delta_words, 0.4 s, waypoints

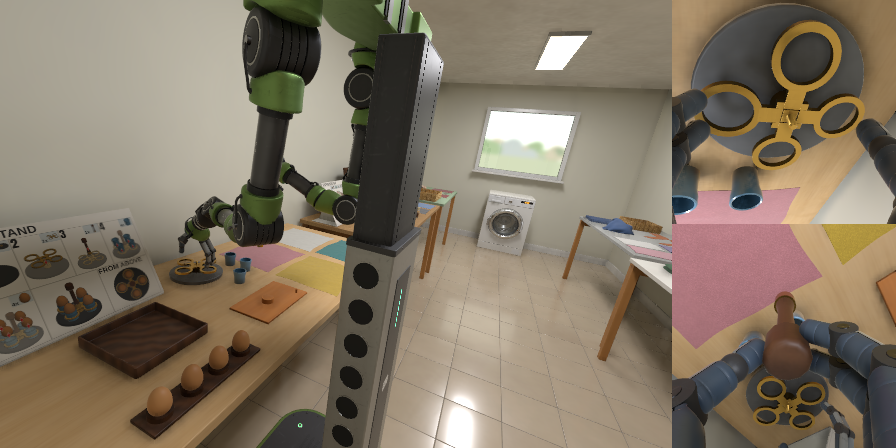R -266 342 1253, 0 100 0, 59 0 -81, 21, tips 0 -19 145, 12 19 146, -12 19 146. L -462 469 1085, -17 96 24, -94 -23 27, 103, tips 0 60 146, 12 -60 147, -12 -60 147. Base. Camera 1381, 3 26 97, 99 -11 0

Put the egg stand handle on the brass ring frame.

R left 53 down 1 near 30 ccw 8 close 15t500520492i500481492m500479491 L left 7 up 3 near 16 tipaway 8 ccw 4 tipleft 5 close 21t500488500i500512500m500512500 B500500500
